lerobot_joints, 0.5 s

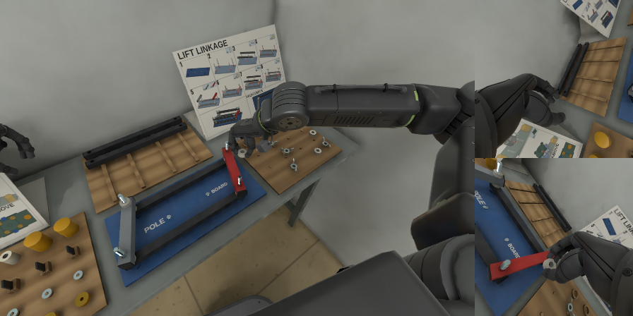R joints 91 64 -97 126 66 -53 35, 466 -165 131, 0 0 -100, 82 57 0, 17, tips 13 23 105, 20 52 105, 6 53 105, -8 35 48, -18 34 43. L joints 128 70 -123 112 88 -54 24, 516 289 224, 0 0 -100, -95 32 0, 27, tips 12 -19 105, 20 -59 105, 6 -59 106, -8 -34 55, -17 -32 50. Torso joints 655. Base. Head -20 50. Camera 125 -26 541, 60 -22 -77, -34 -94 0
{"right_j1.pos": 91.5, "right_j2.pos": 64.0, "right_j3.pos": -97.1, "right_j4.pos": 126.3, "right_j5.pos": 66.3, "right_j6.pos": -53.1, "right_j7.pos": 35.3, "right_grip.pos": 21, "right_thumb_x.pos": 13.0, "right_thumb_y.pos": 22.8, "right_thumb_z.pos": 104.7, "right_index_x.pos": 20.2, "right_index_y.pos": 52.3, "right_index_z.pos": 104.9, "right_middle_x.pos": 5.7, "right_middle_y.pos": 53.1, "right_middle_z.pos": 105.3, "right_ring_x.pos": -8.0, "right_ring_y.pos": 34.8, "right_ring_z.pos": 48.0, "right_little_x.pos": -17.7, "right_little_y.pos": 33.9, "right_little_z.pos": 43.0, "left_j1.pos": 128.5, "left_j2.pos": 70.2, "left_j3.pos": -123.2, "left_j4.pos": 112.4, "left_j5.pos": 88.2, "left_j6.pos": -53.9, "left_j7.pos": 24.4, "left_grip.pos": 33, "left_thumb_x.pos": 12.3, "left_thumb_y.pos": -19.4, "left_thumb_z.pos": 104.6, "left_index_x.pos": 20.0, "left_index_y.pos": -59.1, "left_index_z.pos": 105.4, "left_middle_x.pos": 5.7, "left_middle_y.pos": -58.8, "left_middle_z.pos": 105.5, "left_ring_x.pos": -7.9, "left_ring_y.pos": -34.1, "left_ring_z.pos": 55.2, "left_little_x.pos": -17.5, "left_little_y.pos": -32.4, "left_little_z.pos": 50.0, "t1.pos": 654.8, "forward.pos": 0.0, "left.pos": 0.0, "turn_left.pos": 0.0, "pan.pos": -20.2, "tilt.pos": 49.8}

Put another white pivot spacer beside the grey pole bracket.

{"right_j1.pos": 92.7, "right_j2.pos": 36.9, "right_j3.pos": -95.2, "right_j4.pos": 134.4, "right_j5.pos": 54.3, "right_j6.pos": -70.4, "right_j7.pos": 69.9, "right_grip.pos": 3, "right_thumb_x.pos": 13.9, "right_thumb_y.pos": 33.1, "right_thumb_z.pos": 102.3, "right_index_x.pos": 18.7, "right_index_y.pos": 48.2, "right_index_z.pos": 104.2, "right_middle_x.pos": 5.4, "right_middle_y.pos": 47.6, "right_middle_z.pos": 103.3, "right_ring_x.pos": -9.0, "right_ring_y.pos": 35.8, "right_ring_z.pos": 47.1, "right_little_x.pos": -17.7, "right_little_y.pos": 34.9, "right_little_z.pos": 43.1, "left_j1.pos": 128.5, "left_j2.pos": 70.3, "left_j3.pos": -123.2, "left_j4.pos": 112.4, "left_j5.pos": 88.1, "left_j6.pos": -53.9, "left_j7.pos": 24.4, "left_grip.pos": 33, "left_thumb_x.pos": 12.5, "left_thumb_y.pos": -19.2, "left_thumb_z.pos": 104.6, "left_index_x.pos": 19.9, "left_index_y.pos": -59.1, "left_index_z.pos": 105.4, "left_middle_x.pos": 5.7, "left_middle_y.pos": -58.1, "left_middle_z.pos": 105.5, "left_ring_x.pos": -7.9, "left_ring_y.pos": -34.3, "left_ring_z.pos": 54.7, "left_little_x.pos": -17.3, "left_little_y.pos": -32.3, "left_little_z.pos": 50.0, "t1.pos": 655.3, "forward.pos": 0.0, "left.pos": -0.1, "turn_left.pos": 0.0, "pan.pos": -20.1, "tilt.pos": 49.8}
